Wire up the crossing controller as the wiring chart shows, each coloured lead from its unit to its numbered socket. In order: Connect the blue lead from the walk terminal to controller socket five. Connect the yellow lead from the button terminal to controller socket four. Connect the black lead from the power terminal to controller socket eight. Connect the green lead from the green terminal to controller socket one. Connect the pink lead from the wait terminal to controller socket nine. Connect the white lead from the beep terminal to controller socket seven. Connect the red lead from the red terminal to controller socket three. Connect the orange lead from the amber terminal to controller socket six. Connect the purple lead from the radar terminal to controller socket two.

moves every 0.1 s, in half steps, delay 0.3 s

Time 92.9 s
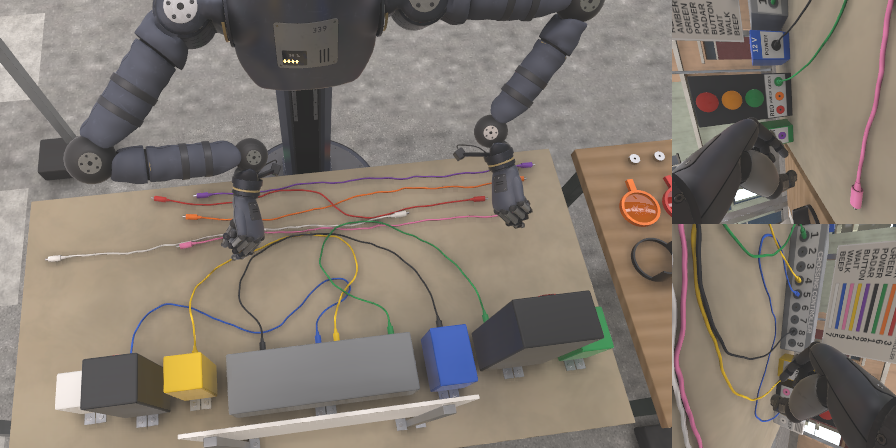C568 R443795359436566461557506418011t515528624i515565625m507543574r490540566l478539559e386736383 L615796379572564473532504595011t515471624i515435625m507456574r490460566l478461559e627710461

R429528520501536498500e472502532 L516526523498470503500
R445528514501534498500 L512524515498472503500
R463524509500530500500 L509522508498476503500
R477522506498524499500 L504520505498480503500
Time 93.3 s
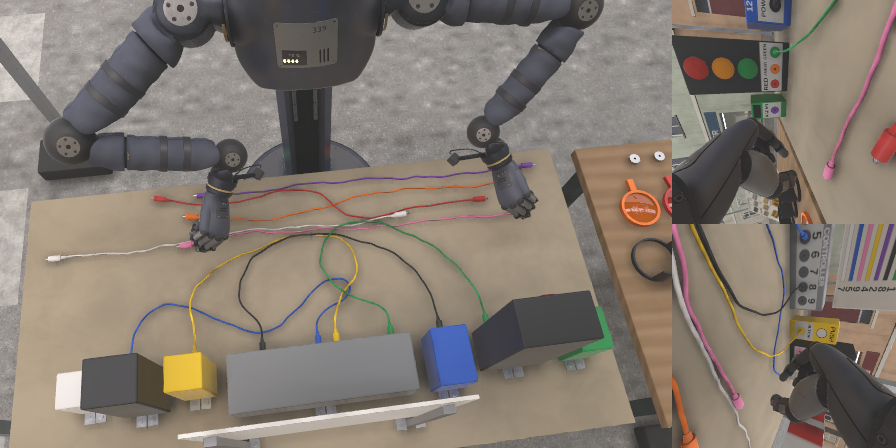C568 R425799365430567477536506407011t515528624i515565625m507543574r490540566l478539559e375736393 L619800386574566488511507599011t515471624i515435625m507456574r490460566l478461559e627713458

R489520502498516499500 L502516504499486502500
R494516501500508500500 L502512501500492500500
R497508501500504500500 L500508500
R500502500
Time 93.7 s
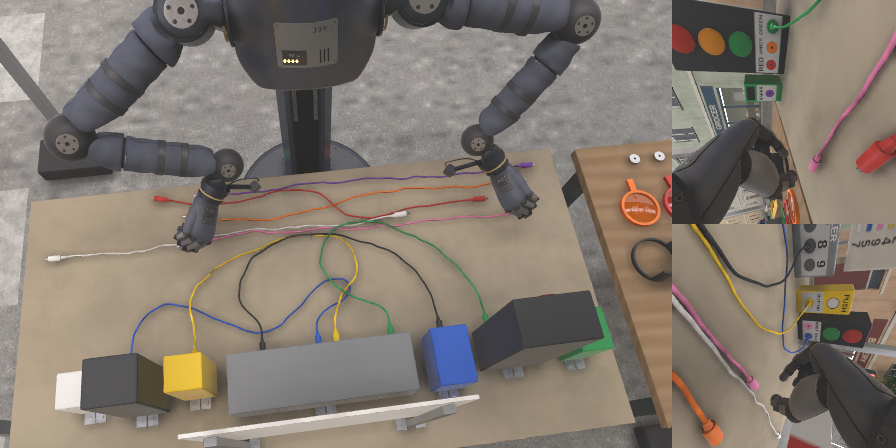C568 R416805368427568494513505401011t515528624i515565625m507543574r490540566l478539559e373738396 L621806389573568501490509599011t515471624i515435625m507456574r490460566l478461559e626717453

hold
R500500500
hold
R499504502500496500500 L502506501
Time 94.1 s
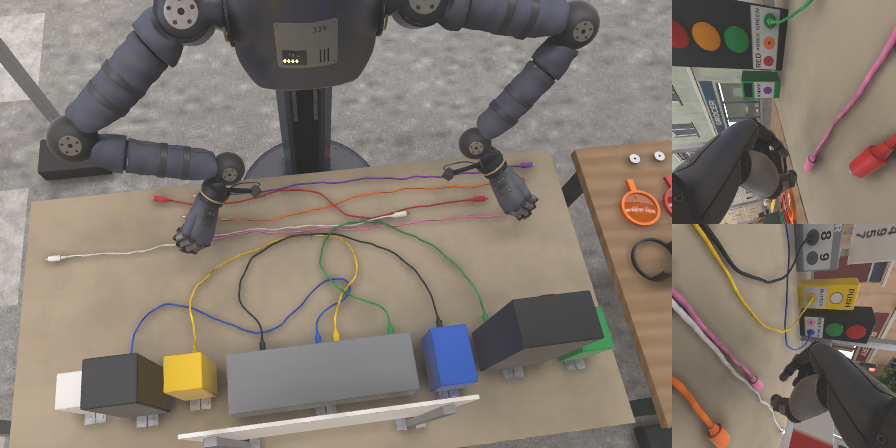C568 R415806368427568496510505401011t515528624i515565625m507543574r490540566l478539559e374739396 L621807389573568503488508599011t515471624i515435625m507456574r490460566l478461559e626719451

R499508504500492500500 L505514503
R501510506500490500500 L505520503500502500500
R503514507500488500500 L502522504
R501520506500488500500 L501524503
R499526504500488500500 L500522500
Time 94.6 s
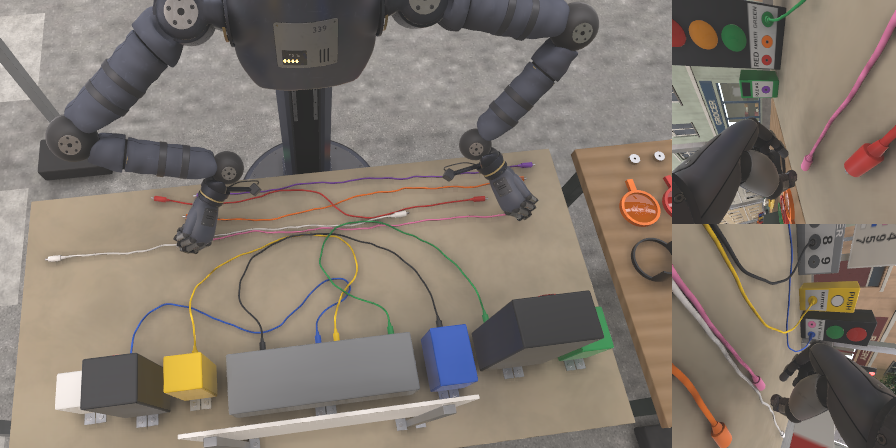C568 R415807368427568494513505401011t515528624i515565625m507543574r490540566l478539559e374739397 L622808389573568503488509599011t515471624i515435625m507456574r490460566l478461559e626719451

R501528503 L500520500
R501524503t500505500i500497500e508508496 L502516501t500497500i500503500
R502518501i500496500 L502512501t500496500i500504500
R500512500t500505500i500496500 L500510500t500496500
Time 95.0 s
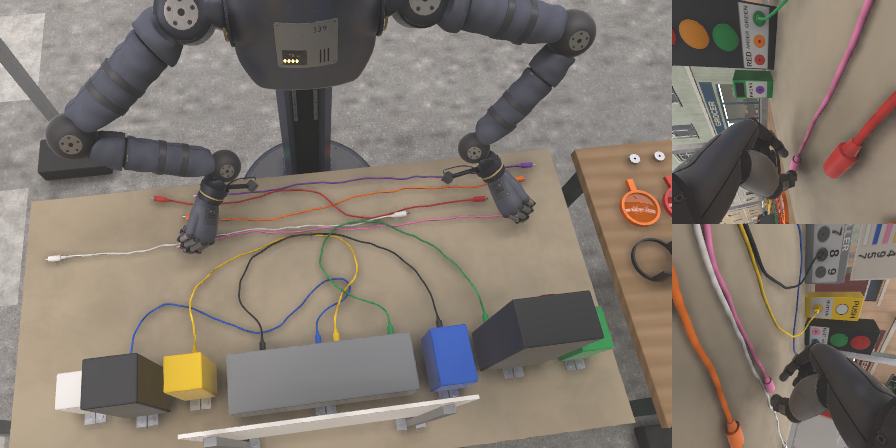C568 R415812369428568487522505403011t515528624i515565625m507543574r490540566l478539559e373740398 L622814390574568502489509599011t515471624i515435625m507456574r490460566l478461559e625722449

R500508500t500505500i500496500 Lt501496500i500504500
Rt500505500i501496500 Lt502496500i500504500
R500502500t500505500i501495500 Lt503496500i501504500
Rt501505499i501495499 Lt503495500i500501500
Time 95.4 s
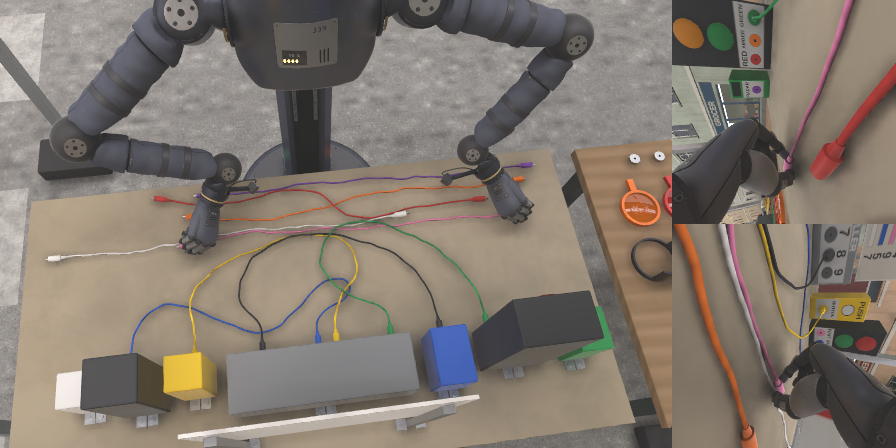C568 R416816369428568487522505403004t515533624i515562625m507543574r490540566l478539559e374742397 L622816390574568502489509599006t512468624i515438625m507456574r490460566l478461559e625724447

Rt501515495i502485495m500500498r500501498l501500498 Lt504495499i501505499
R500502500t502524490i504476490m500500497r500500497 L501500498t504486495i502514495m500500497r500500497l501500498
Rt503526489i505474489m500500497l501500497 Lt505478491i504522490
Rm500500497r500500497 Lt505477491i504523490m500500497r500500497l501499497
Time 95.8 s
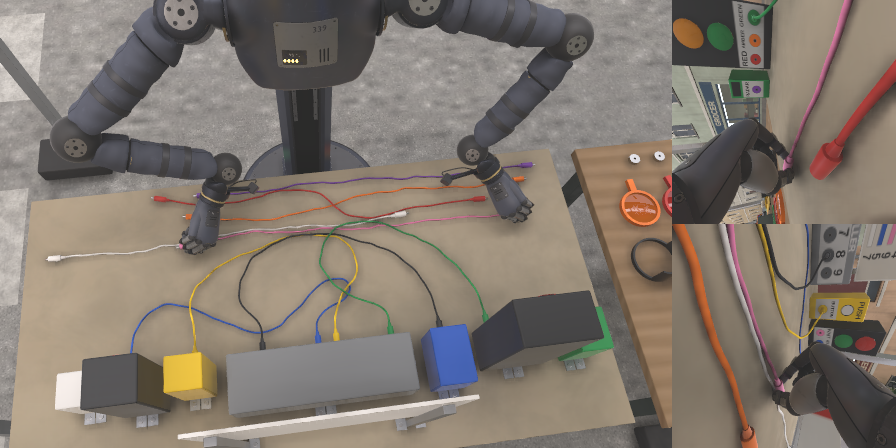C568 R416816369428568487522505403002t515535625i515561626m507543574r490540566l478539559e374742397 L622816390574568502489509599003t512467625i516440626m507456574r490460566l478461559e625724447

R502510504m500500497r500500497l501500498 Lt504484495i503515494m500500497r500500497
Rm500500497l501500498 Lt503487496i501512496m500500497r500500497l501500498
Rt506521492i504478491m500500497r500500497l500500498 Lt504484494i501514494m500500497r500500497l500500498
Rt506523491i504476490m500500497l500500498 Lt504482493i502516493m500500497r500500497l500500498
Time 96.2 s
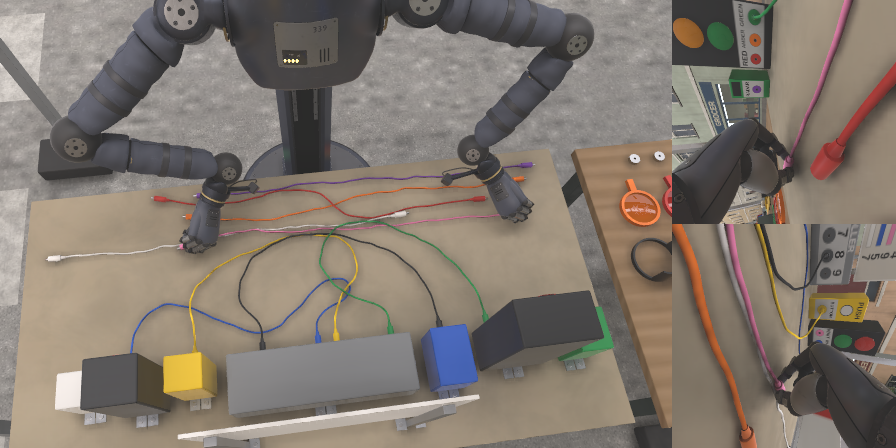C568 R416816369428568487522504403000t511538624i517559626m507543571r490540563l479539557e374742397 L623816390574568502489509599001t513465624i516443625m507456571r490460563l479461557e625724447

R498496499t506524490i505475489m500500497r500501497l500500498 L496492499t503490497i501509497m500500497l500500498
R500486500m500500497l500501498 L489476498m500500497r500499497l500499498
R498478499502498501500m500500497r500501498 L481464492500506500500m500500497l500499498
R498472496500496500500t506518493i503482493m500501498r500501498l500501498 L468462490501516498500m500500497
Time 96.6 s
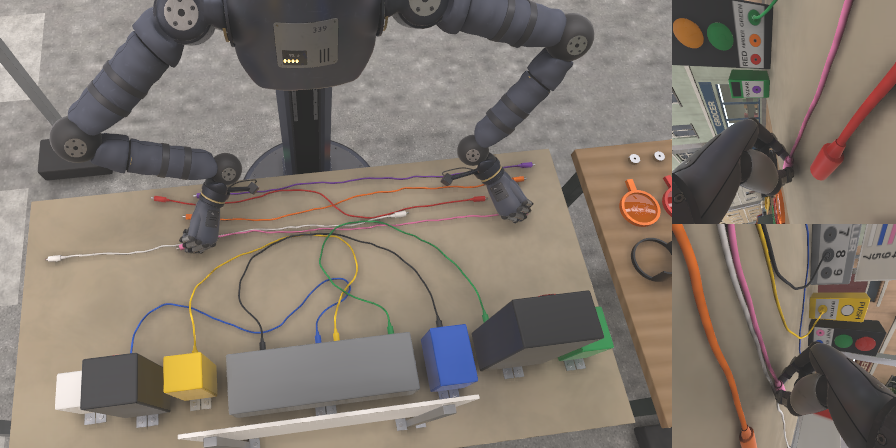C568 R416815369428568487522505403000t512538624i518559626m507544567r490540559l479539554e374742397 L622816390573568502489508599001t513465624i516442625m507456567r490460560l479460554e625724447

R498472496500490500500t505511496i502488496m500501498 L450464485502524497500m500499498r499499499l500499499
R497472493502484501500t505512496m500501499r500501499l500501499 L428466478502530494500
R495474489502480501500r499502499 L415468472500532493500
R494476487499478502500 L409474470499528494500t502490497m500500499r500499499
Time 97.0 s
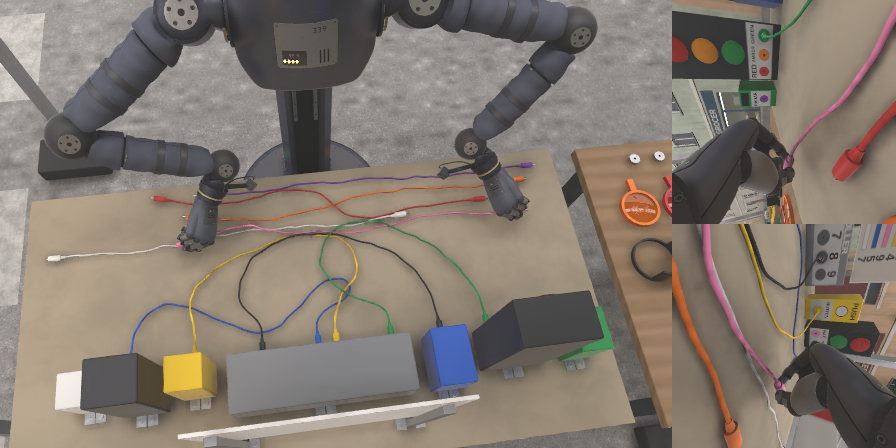C568 R416811369428568485525505403000t512537624i516559626m507544563r490541557l478541552e372739398 L617809388574567497497508600002t513466624i516442625m507456564r490459557l478459552e626721450

R494476484499478502500 L407480469499526494500
R493476481499478502500e476462515 L407484469500524493500
R493478478499476502500t501513496 L409486468497522493500
R492482476501476503500 L407490466496522495500
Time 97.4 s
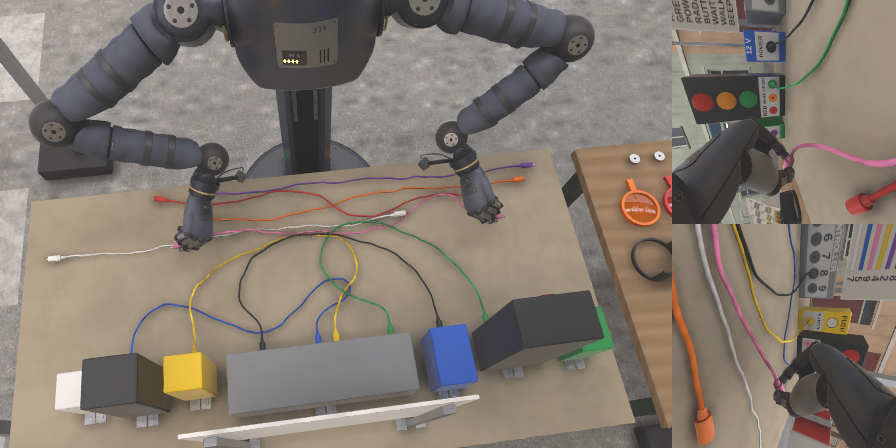C568 R415805366431567475539506408001t514536624i516559626m507545563r490543556l478541551e367733401 L598802381574564480520507598002t513466624i516442625m507455563r490458556l478458551e625724447

R491484474501476503500 L406492468499520494500
R490484472499476502500 L407492466499520494500e463542437
R490488469497476501500 L407492466498520496500e460536434
R488490468499476502500 L408494465498518496500e454536436
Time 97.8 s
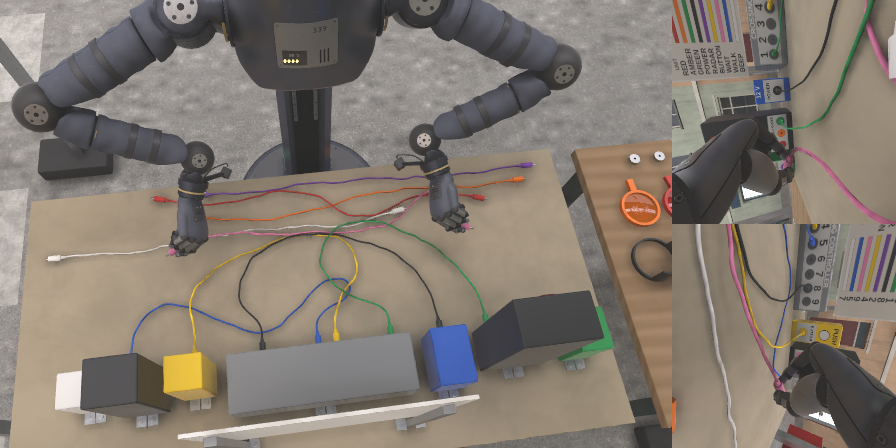C568 R413800360435566463555507417001t513536624i516559626m507545563r490543556l478541551e362726405 L577799373573560466537507593002t513465624i516442625m507455562r490458556l478458551e620733436

R489492466499476502500 L407496466499518497500e449536439
R490494464500478500500 L406496464499518497500e448532441
R488496463500478500500 L406498464501518498500e446528444
R487496462499476502500 L408498465501518498500e445522446
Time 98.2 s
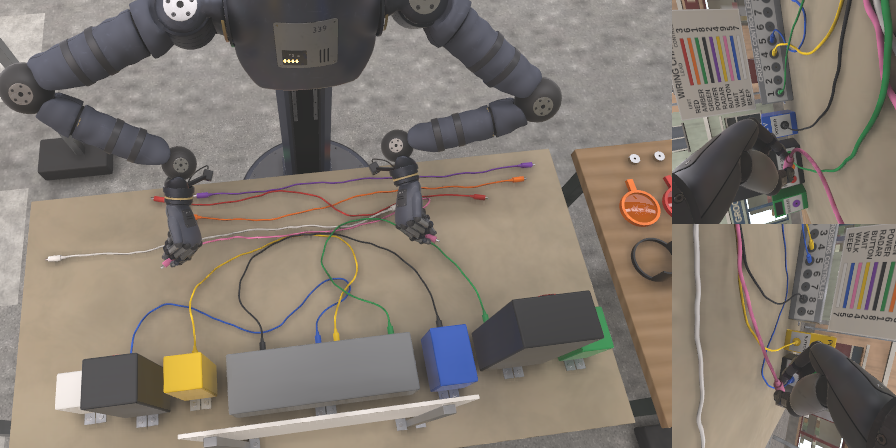C568 R411798353442565450569507428001t513536624i516559626m507545563r490543556l478541551e358720411 L556798366569557455550507586002t513465624i516442625m507455562r490458556l478458551e611742422

R488498461499476502500t500513496 L408498465501520498500e442518449
R491500460502476501500 L409500463504520498500e441514451
R491502460502476501500 L409502463504518498500t502489497i502511496r500499499e439512454
R489502459502476501500 L410500461503518499500t502487496i502513495e438506456
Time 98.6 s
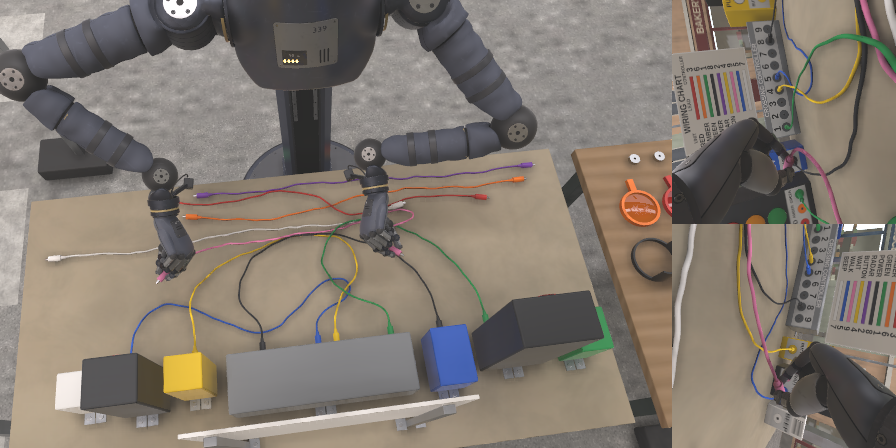C568 R409797344451564441581508441001t513536624i516559626m507545563r490543556l478541551e355716416 L535797357564556447561505579002t513465624i516442625m507455562r490458556l478458551e599748409

R489504459502476501500 L409500460504518501500t502484495i503516494e439502459
R490506457502476501500 L410502461506518499500t503482494i503517493e438502463
R492508458502476501500 L410504461506520499500t503480493i503519492e440498464
R492508458502476501500 L411504460507520500500t504477491i504521490e439494466
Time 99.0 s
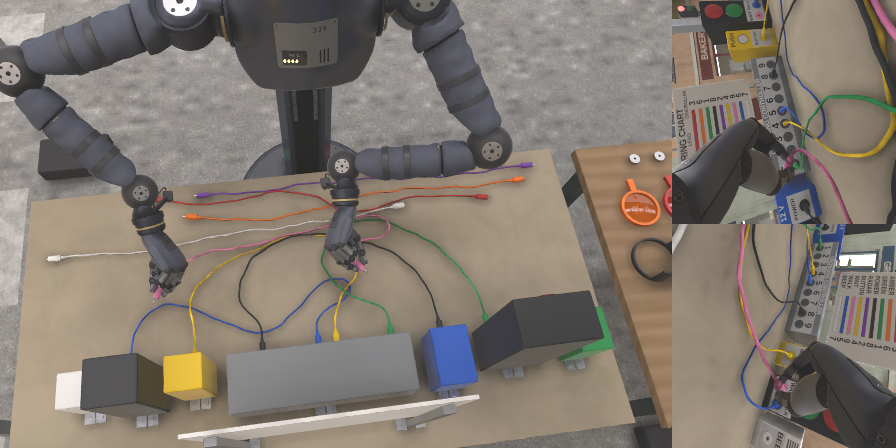C568 R407797335462564434590509457001t511536624i516559626m507545563r490543556l478541551e355714417 L515797348557556440572502569002t513466624i516442625m507455562r490457556l478458551e585751399

R493508457502476501500 L412504458508520498500e439490469
R495510458502478501500 L411504457508522498500e437488472
R495512461503478502500 L412508455508524498500i504520491e437486475
R492512461503476502500 L415508455508524498500e438486478
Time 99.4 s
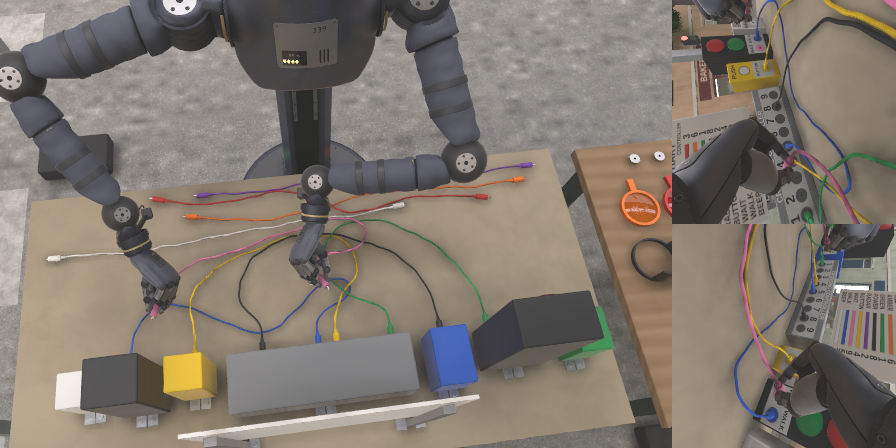C568 R406799326472565429596511472001t511536624i516559626m507545563r490543556l478541551e356714414 L497798341550558436580498560001t512465624i516443625m507455562r490457556l478458551e571751390

R494512462502476501500 L416508453508524498500e437482479
R497514469502478501500 L417510452508526498500e436478481
R498512470501482503500 L424514449507528497500e438480485
R499510473499484502500 L432516447508532496500e443498498
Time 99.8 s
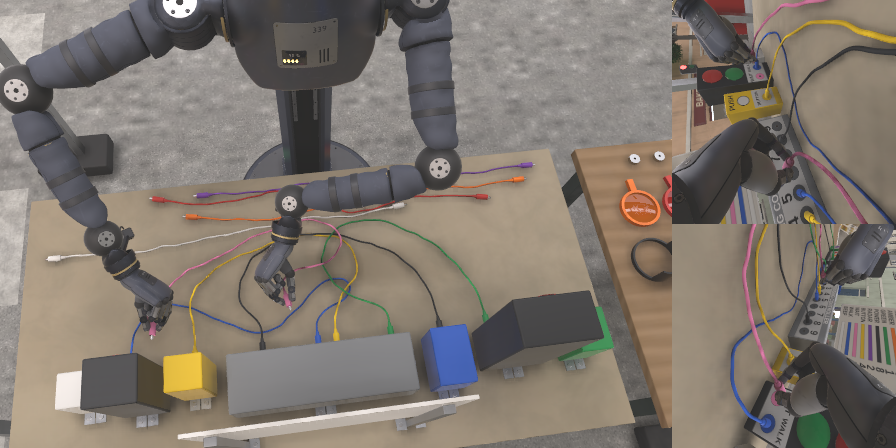C568 R404802316486566426599513492001t511536624i516559626m507545563r490543556l478541551e359717409 L474800329538562431590492543001t511465624i516443624m507455562r490457556l478458551e556748385

R500508476500488500500 L447516453507530497500e454512508
R500510478500492500500 L465516462506524499500t507477491e466512508
R502508482500496500500 L480514469503516499500e472508505
R502508487 L492514473e476510508
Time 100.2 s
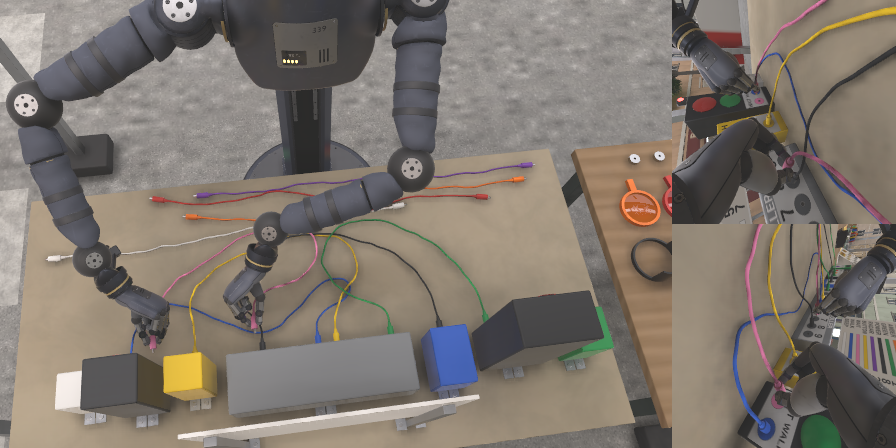C568 R404805309496566425599513506001t511536624i516559626m507545563r490543556l478541551e362722404 L457803318525565428597487522001t511465624i516443624m507455562r490457556l478458551e542745382

R502504489 L498510482t506480493i503517493e484508506
Lt505487496i501510497l500500499
L500500500t505490497i501507498
Lt504490497i500508497
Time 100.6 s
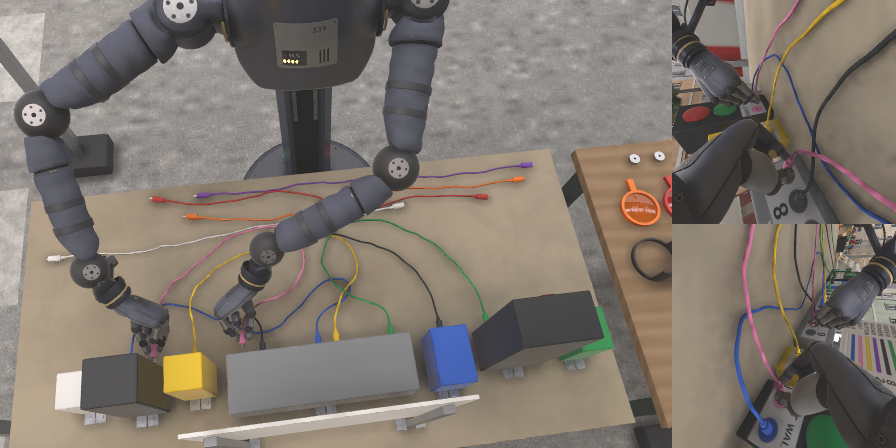C568 R405807305498566425599513509001t511536624i516559626m507545563r490543556l478541551e365725400 L453806311519566428598486513001t512465624i516443625m507455562r490457556l478458551e535747384

hold
hold
R500500500
R501500496504506501500 L502500497503502499500
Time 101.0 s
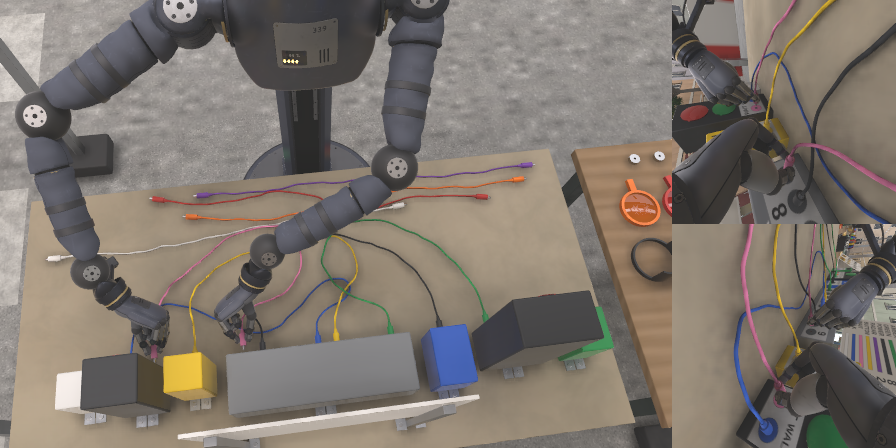C568 R405807305498566425599513509001t511536624i516559626m507545563r490543556l478541551e365725400 L453807311519566427598486513002t514465624i516442625m507455562r490457555l478458550e534747384

R502500487512518501500 L503498488506506499500
R502500482512520501500 L504496483506506502500t501491497
R501498484 L504498483
R501500488502504501500 L503500488
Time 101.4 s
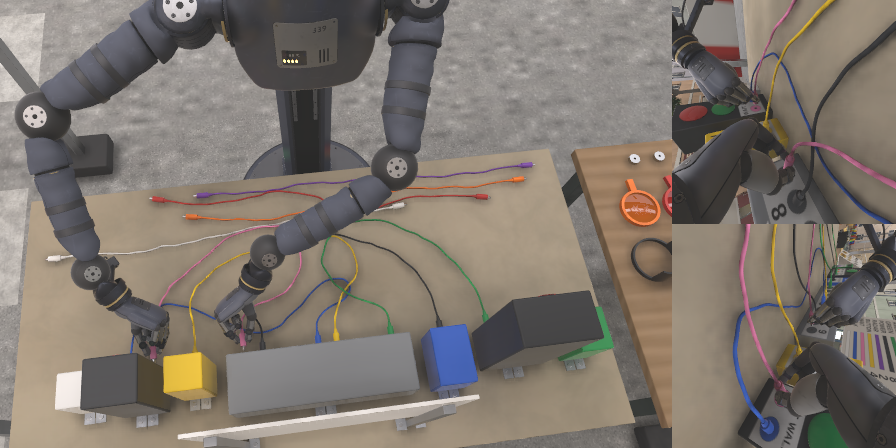C568 R404807304495568427599513505001t511536624i516559626m507545563r490543556l478541551e366725399 L453807310518567428598486512002t514465624i516442625m507455562r490457555l478458550e534747384

R499500490 L502500489
R501498488t502514496i502487496 L504500491
R502500487t503517494i503485494 L503502488
R502500487t503519493i503482493 L505502489
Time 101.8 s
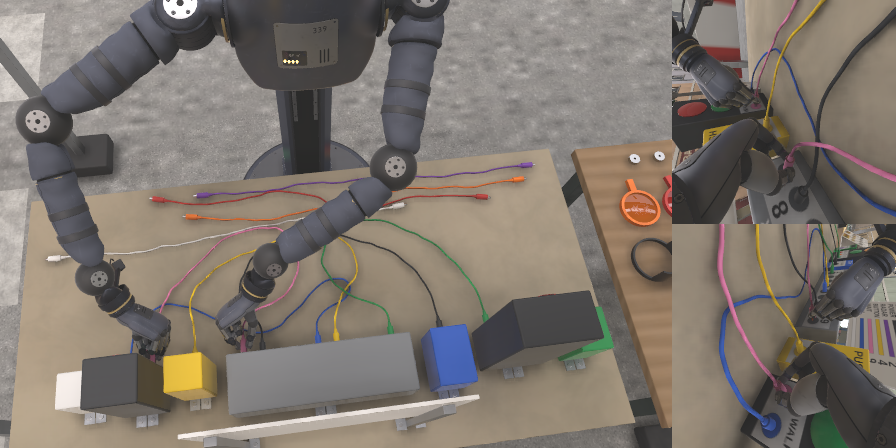C568 R404807301489571431599514498001t511536624i516559626m507545563r490543556l478541551e368722395 L453807307516569429599486509002t514466624i516442625m507455562r490457555l478458550e533744383

Rt503521492i503480492 Lt501489497i502510497
Rt503524490i503478491 Lt500487496i502513496
Rt504526489i505476490 Lt501484495i503515495
L502502494t501482494i503517493
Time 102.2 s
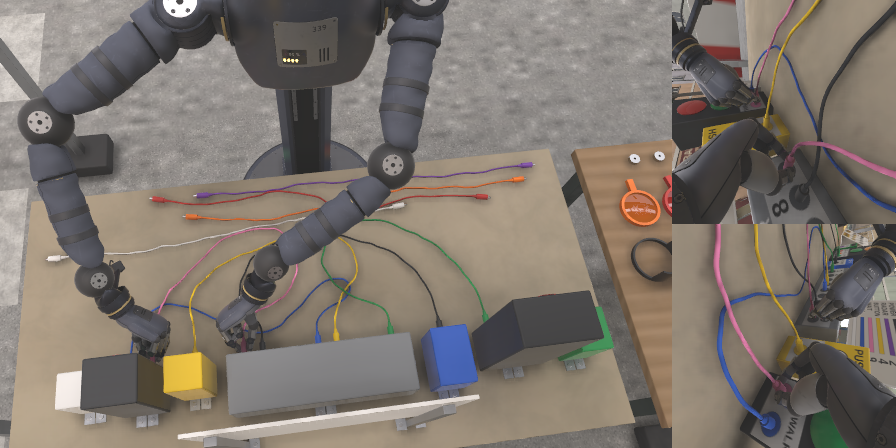C568 R404807301489571431599514498000t512537624i516559625m507545563r490543556l478541551e369723394 L453807306516569429599487509002t514466624i516442625m507455562r490457555l478458550e532743382

Lt502480492i503519491
Lt502478491i503522490
Li503521491
R502500489 L503502492
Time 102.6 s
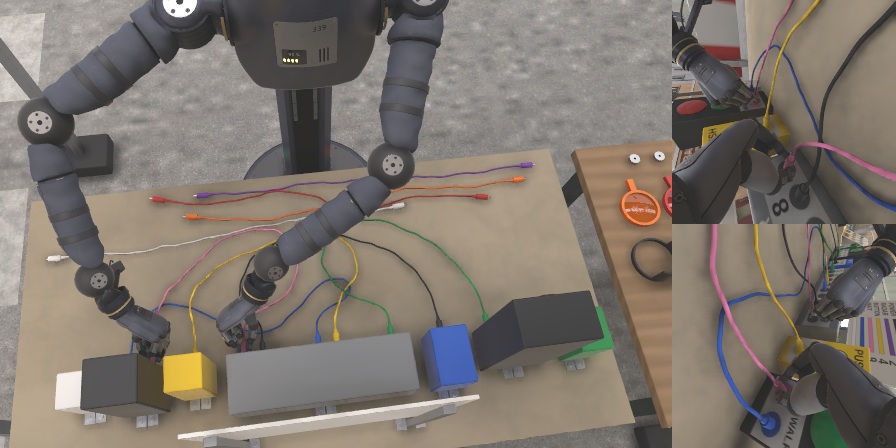C568 R404807301489571431599514498000t511538624i516559626m507545563r490543556l478541551e369723394 L454806306516569429599486509001t514465624i518443625m507455562r490457555l478458550e532743382

R502500487 L506504487
L507504483
R502500487 L508504481
R501500484 L509506482
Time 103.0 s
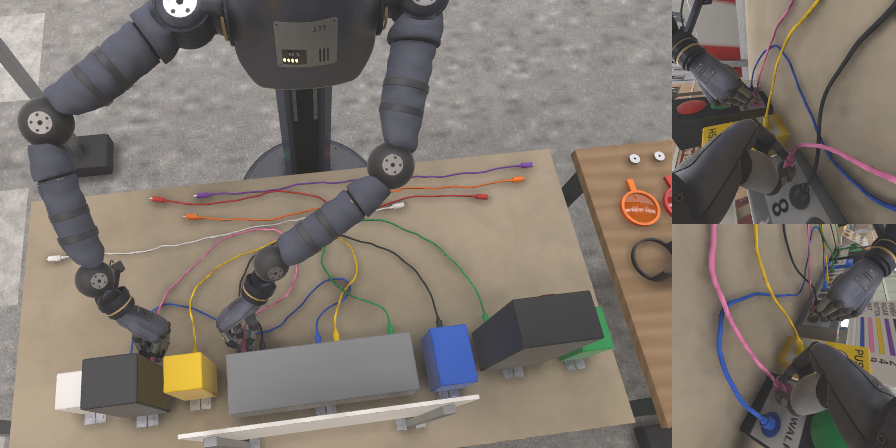C568 R405807301489571431599514498000t511537624i516559626m507545563r490543556l478541551e369723394 L454807305516569429599486509001t513465624i516442625m507455562r490457555l478458550e532743382

hold
hold
R500500493 L503502492
R499500497t503519493i504481493 L501500496t501484494i503517493
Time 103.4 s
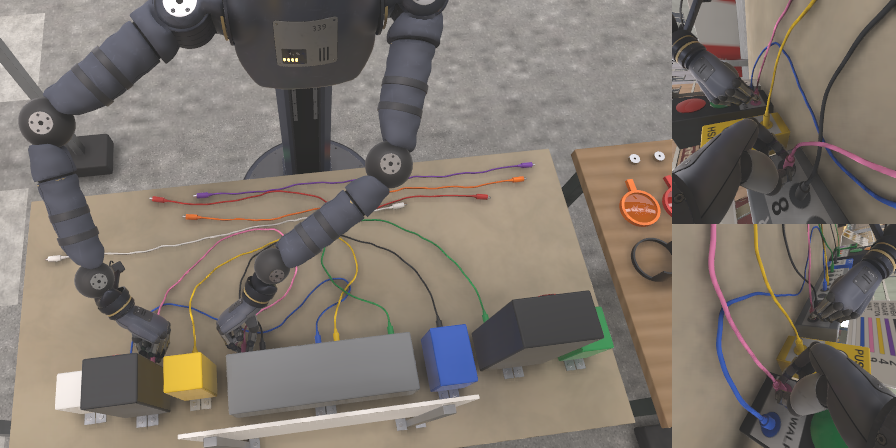C568 R405807300489571431599514498000t512537624i516559626m507545563r490543556l478541551e369723394 L454807304516569429599487509001t514464623i516442625m507455562r490457555l478458550e531743382

Rt501506498i501493498 L499500497t500494498i501506498
Rt501499500i500501500 L502500497t500501500i500499500
Rt500498500i499502500 Lt500502500i500498500
R501500496t500497500i499503500 Lt500503500i499497500
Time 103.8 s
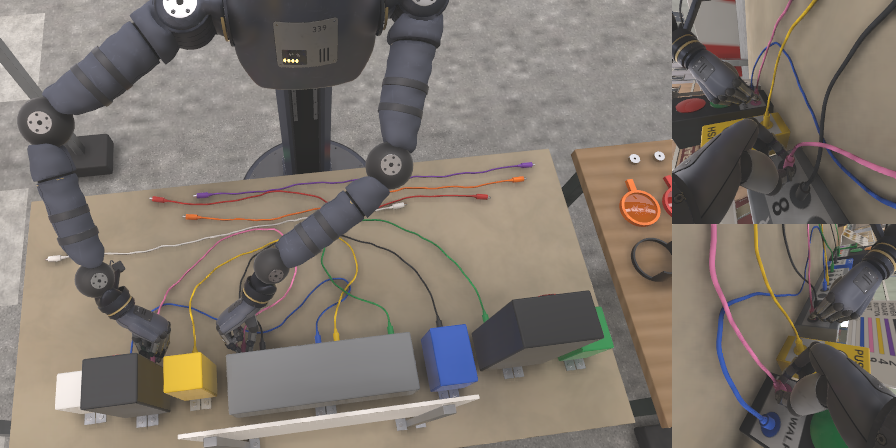C568 R405807301489571431599514498000t511537624i516559626m507545563r490543556l478541551e369723394 L454807304516569429599487509001t514465624i516442625m507455562r490457555l478458550e531743382

Rt500496500i499504500 Lt500503500i499497500
Rt502493500i499505499m500499505r500498504l500500503
Rt502495500i499503499m500499504r500499504l500499503
Rt503497500i500501499m499499508r500498507l501498506 Lt501501500i500499500m500500502r500501502l500500503
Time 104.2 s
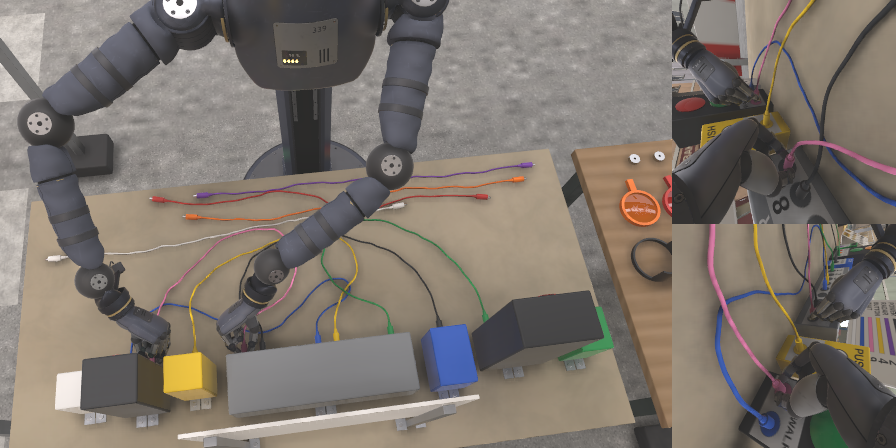C568 R405807300489571430599514498004t512535624i516562626m507545563r490543556l478541551e369723394 L454806304516569429599486509005t513467624i516439625m507455562r490457555l478458550e531743382

Ri500499500l501499503 Lt501502501i500498500m500501507r500502506l500501503
Rr500500504l500500503 Lm500501505r500501505l501502506
Rm500500502r500500502l500500502 Lm499501508r500501507l501501503
Rm500500502r500500502 Ll501502504
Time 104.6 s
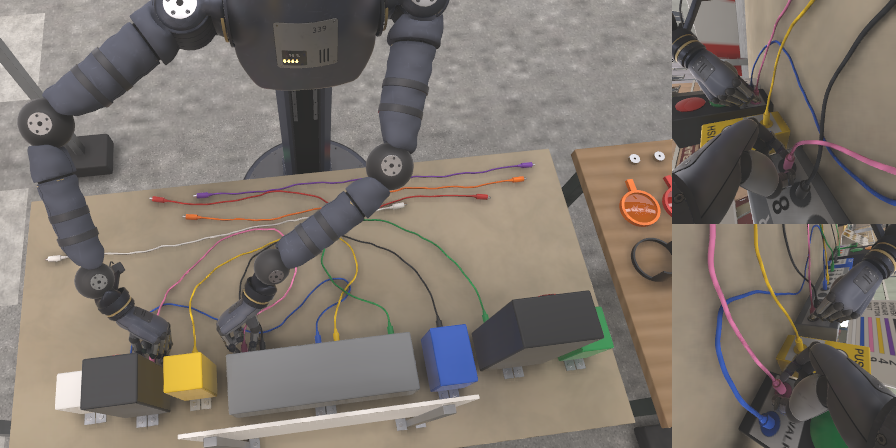C568 R404807300489571430599514498011t514529624i515566625m506543569r490541561l478540556e369723394 L454807304516569429599486509008t514469624i515437625m507455563r490458556l478458552e531743382

Rm500500502r500500502 Lt501500500m499500505r500501504l501501503
Rm500500502r500500502l501500501 Lm500500502r500500502
R501500503498498499500m500501502 L501500503m500500502l500500502
R498502513496490499500 L497502515r500500501
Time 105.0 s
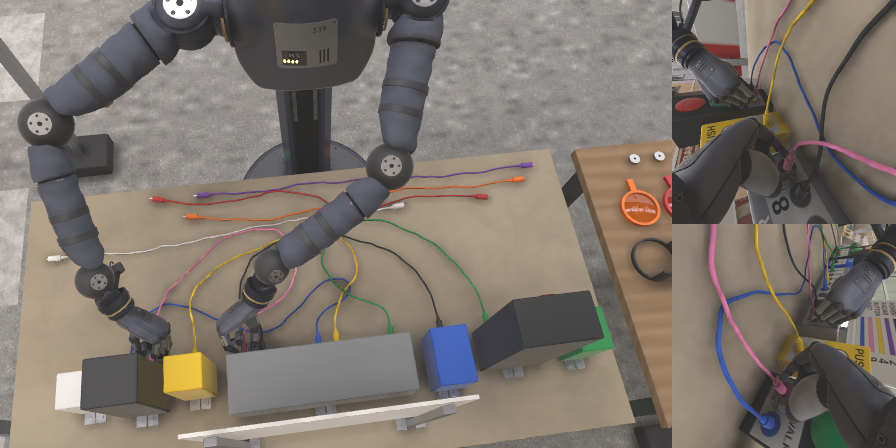C568 R404807300489571430599514498010t515529624i515565625m506543572r490541564l478540558e369723394 L454807304516569429599486509010t514471625i515435625m506457572r490459564l479461557e531743382

R496502524494484501500l500499501 L494502527498498499500
R495500526496484499500 L494500530
R496500521496486499500 L496500524498498499500
L499500512
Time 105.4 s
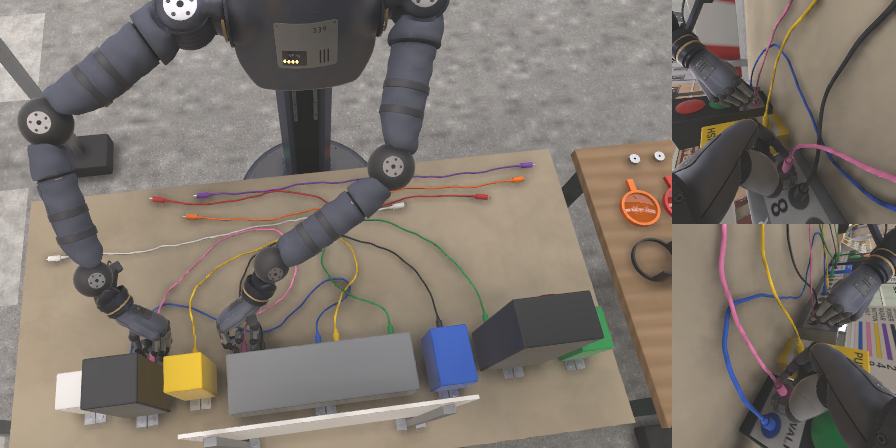C568 R404808302492570429599514503010t515529624i515565625m506544574r490541566l479540559e368724395 L453807306516569429599486510010t515471625i515435625m506457574r490460566l479461559e532744383

L501500503
R500502500500498500500
Rt500503500i500496500 Lt500496500i500504500
Ri500497499 Lt500496499i500503499
